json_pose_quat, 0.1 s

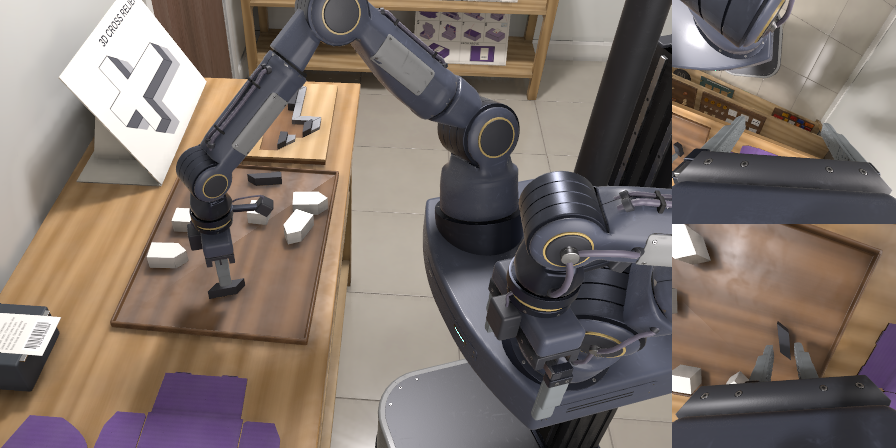R 532 -170 63, -1 0 -100, 3 100 0, 29. L 230 280 296, 0 0 -100, 0 100 0, 110. Base. Camera 534 646 930, -18 -70 -69, -97 26 -1
{"right": {"position": [0.532, -0.170, 0.063], "rotation": [0.003, -0.015, -1.000, -0.001], "gripper": 0.029}, "left": {"position": [0.230, 0.280, 0.296], "rotation": [0.001, 0.000, -1.000, 0.000], "gripper": 0.110}, "base": [0.000, 0.000, 0.000]}

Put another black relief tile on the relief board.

{"right": {"position": [0.533, -0.168, 0.057], "rotation": [0.002, -0.016, -1.000, -0.002]}}
